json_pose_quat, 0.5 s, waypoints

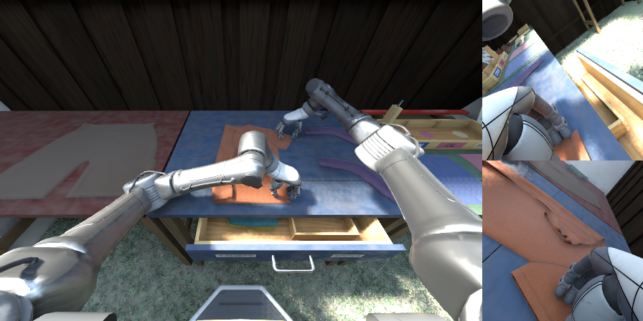R 783 -228 817, 0 1 -100, 11 99 1, 34, tips 14 25 134, 25 76 135, 7 75 135, -11 76 131. L 446 -147 818, 0 -3 -100, 1 100 -3, 30, tips 15 -27 134, 25 -73 136, 7 -73 136, -11 -75 131. Base. Head 0 45. Camera 136 -1 1302, 70 0 -71, 0 -100 0
{"right": {"position": [0.783, -0.228, 0.817], "rotation": [0.001, 0.053, 0.999, 0.006], "gripper": 0.034, "thumb": [0.014, 0.025, 0.134], "index": [0.025, 0.076, 0.135], "middle": [0.007, 0.075, 0.135], "ring": [-0.011, 0.076, 0.131]}, "left": {"position": [0.446, -0.147, 0.818], "rotation": [0.000, -0.003, -1.000, 0.017], "gripper": 0.030, "thumb": [0.015, -0.027, 0.134], "index": [0.025, -0.073, 0.136], "middle": [0.007, -0.073, 0.136], "ring": [-0.011, -0.075, 0.131]}, "base": [0.000, 0.000, 0.000], "head": [0.002, 0.786]}

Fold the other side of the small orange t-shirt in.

{"right": {"position": [0.784, -0.223, 0.815], "rotation": [0.000, 0.054, 0.999, 0.009], "gripper": 0.025, "thumb": [0.015, 0.029, 0.134], "index": [0.025, 0.072, 0.135], "middle": [0.006, 0.072, 0.135], "ring": [-0.011, 0.070, 0.131]}, "left": {"position": [0.446, -0.142, 0.814], "rotation": [0.002, -0.002, -1.000, 0.020], "gripper": 0.000, "thumb": [0.020, -0.067, 0.118], "index": [0.023, -0.048, 0.128], "middle": [0.007, -0.060, 0.131], "ring": [-0.011, -0.066, 0.131]}, "head": [-0.001, 0.784]}
